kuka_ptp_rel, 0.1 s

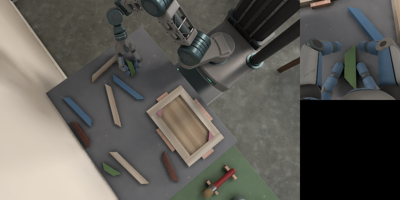R joints 17 54 40 102 -66 62 46, 465 -199 884, 22 68 -70, 53 -68 -51, 52, tips 0 -36 158, 36 0 158, 0 36 157, -36 0 157. Torso joints 544. Base. Camera 609 138 1878, -11 -14 -98, -79 61 0

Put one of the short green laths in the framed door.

PTP_REL {A1 0.24, A2 -0.34, A3 0.03, A4 -0.24, A5 -0.36, A6 0.01, A7 0.48}
GRIP(47.2)
SET_thumb({thumb_x 0.0, thumb_y 3.0, thumb_z -1.0})
SET_index({index_x -5.0, index_y 0.0, index_z -1.0})
SET_middle({middle_x 0.0, middle_y -5.7, middle_z -1.5})
SET_ring({ring_x 5.7, ring_y 0.0, ring_z -1.5})
